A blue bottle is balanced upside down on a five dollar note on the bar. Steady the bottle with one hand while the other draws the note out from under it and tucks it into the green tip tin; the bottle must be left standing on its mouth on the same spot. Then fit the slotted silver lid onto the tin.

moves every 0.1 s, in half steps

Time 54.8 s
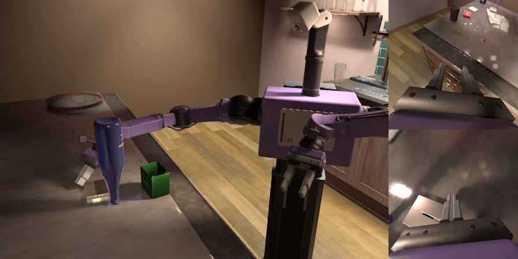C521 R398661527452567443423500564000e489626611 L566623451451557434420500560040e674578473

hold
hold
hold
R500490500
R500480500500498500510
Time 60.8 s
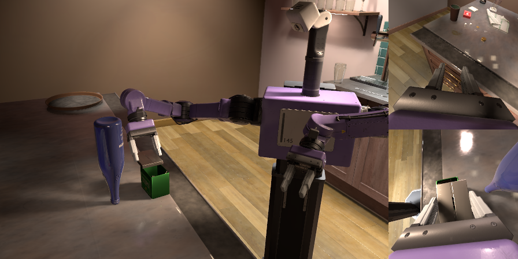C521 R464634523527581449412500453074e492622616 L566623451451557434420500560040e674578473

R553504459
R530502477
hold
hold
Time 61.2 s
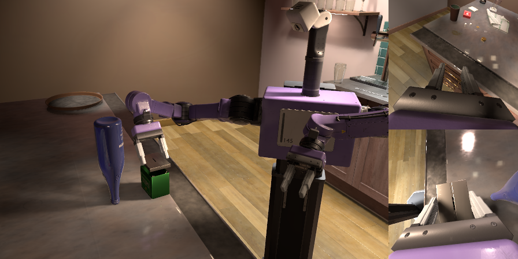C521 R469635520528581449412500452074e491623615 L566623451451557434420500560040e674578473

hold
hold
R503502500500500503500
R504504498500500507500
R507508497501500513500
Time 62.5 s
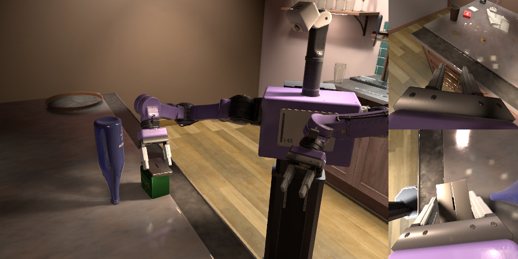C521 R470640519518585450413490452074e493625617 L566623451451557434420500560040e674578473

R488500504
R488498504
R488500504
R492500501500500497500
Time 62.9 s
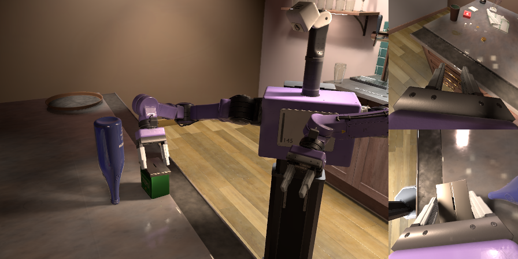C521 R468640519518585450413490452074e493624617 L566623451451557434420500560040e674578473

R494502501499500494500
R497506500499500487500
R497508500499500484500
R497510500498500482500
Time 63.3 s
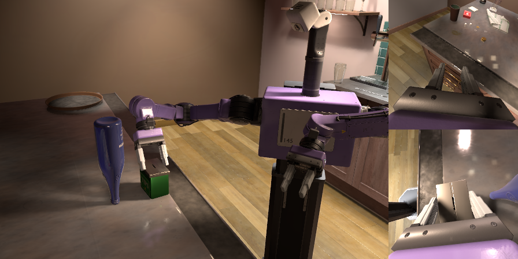C521 R468641519523583449413495452074e493624617 L566623451451557434420500560040e675578473

R499510502499500484500
R500514500499500487500
R500518500502500494500
R500524500
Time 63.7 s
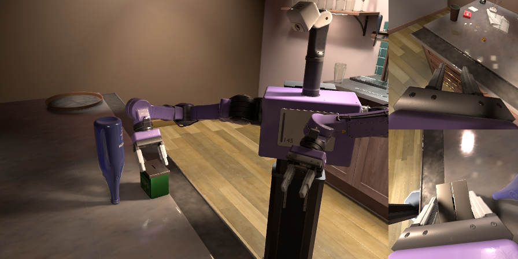C521 R468641519528581448412499452074e492625616 L566623451451557434420500560040e674578473

R500530500506500502500
R500532500
R500532500
R500530500507500500500
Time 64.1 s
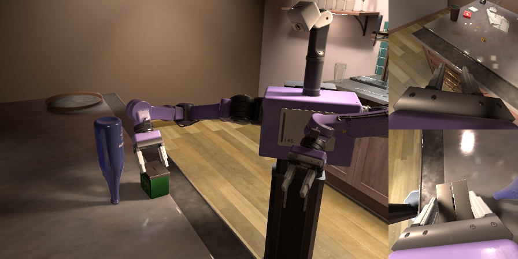C521 R468643520528581448412499452074e493625616 L567623452451557434420500560040e674578473

hold
hold
hold
R498520499
R497510500
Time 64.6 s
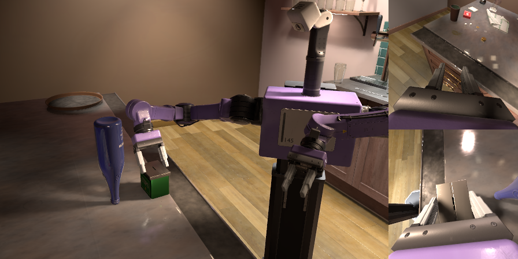C521 R468643520528581449412500452074e492625616 L567623452451557434420500560040e674578473

R497500500
R497492500
R497490500
hold
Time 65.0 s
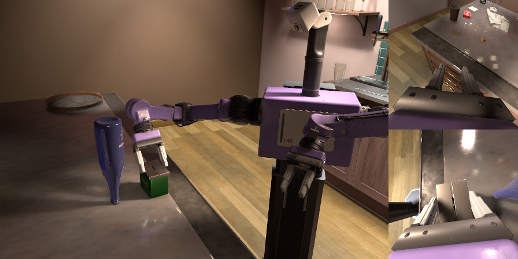C521 R468642520528583451412501452074e492624616 L566623451451557434420500560040e674578473

hold
hold
hold
hold
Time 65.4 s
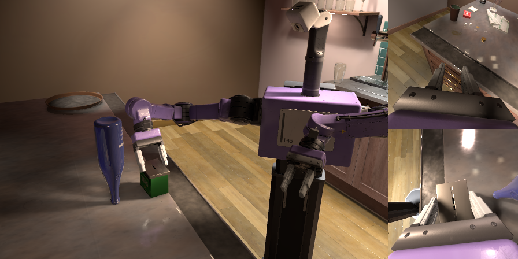C521 R468641520527583451412500452074e491624616 L566623451451557434420500560040e674578473

R497504500
R499508502500500500520
R499508502
hold
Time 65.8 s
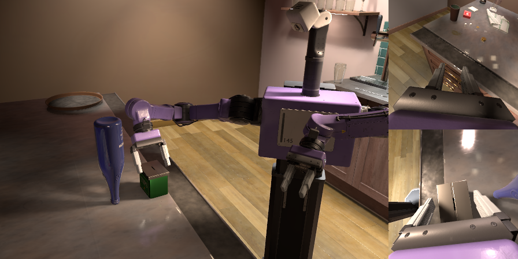C521 R467642520527583451412500452094e492624616 L566623451451557434420500560040e675578473

hold
R500500500
R500492500
R499482502
R497462508
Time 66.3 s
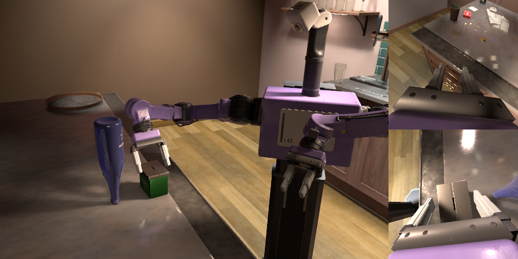C521 R467642520527583451412500452094e492624616 L566623451451557434420500560040e675578473

R496444512
R508422520
R527410528
R552412537
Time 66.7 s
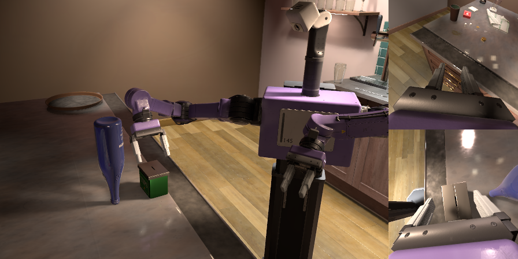C521 R468632522527583451412500452094e491622615 L566623451451557434420500560040e675578473

R576422541
R581438542
R574450537
R557464527
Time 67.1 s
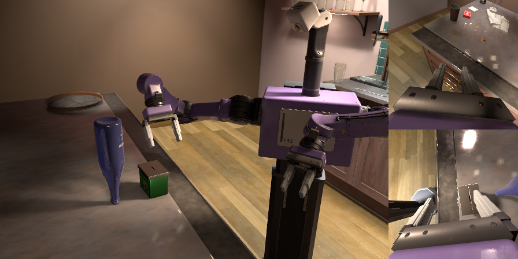C521 R479621528527583451412500452094e493623618 L566623451451557434420500560040e674578473

R539476518
R523488509
hold
hold
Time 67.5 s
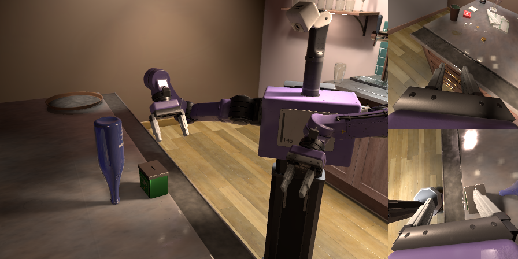C521 R484618531527583451412500452094e494624619 L566623451451557434420500560040e674578473

hold
hold
hold
hold
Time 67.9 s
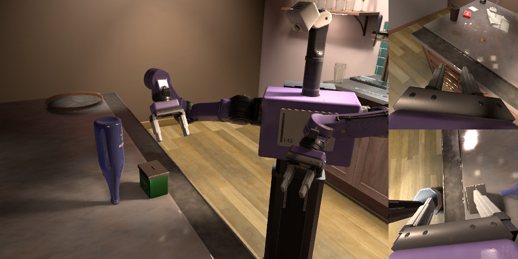C521 R484618531527583451412500452094e494624619 L566623451451557434420500560040e674578473

hold
hold
hold
hold
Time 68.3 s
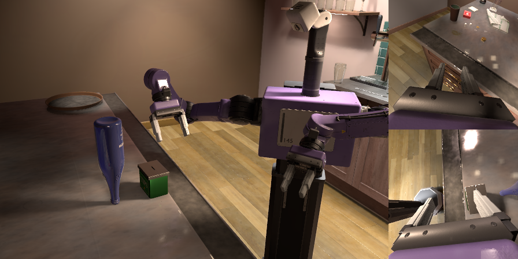C521 R484618531527583451412500452094e494624619 L566623451451557434420500560040e675578473

done
